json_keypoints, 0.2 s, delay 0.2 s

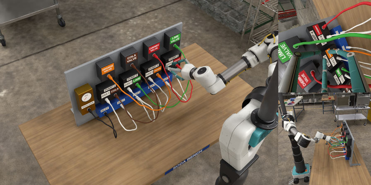R 623 -269 256, 87 -14 -48, -13 86 -50, 30, tips 0 -21 200, 19 11 199, -18 10 199. Base. Camera -272 755 1492, 51 -45 -73, -67 -74 -1
{"arm": {"points": [519.2, -252.2, 313.7, 626.5, -290.7, 268.6, 619.9, -248.2, 243.9], "thumb": [0.0, -21.0, 200.0], "index": [18.8, 10.8, 199.4], "middle": [-18.1, 10.4, 199.1]}, "base": [0.0, 0.0, 0.000]}

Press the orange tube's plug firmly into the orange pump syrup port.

{"arm": {"points": [539.4, -241.6, 213.4, 656.1, -270.6, 189.6, 650.5, -228.8, 163.4], "thumb": [0.0, -21.8, 200.3], "index": [19.1, 10.8, 199.5], "middle": [-18.4, 10.5, 199.2]}, "base": [0.2, -0.1, 0.000]}
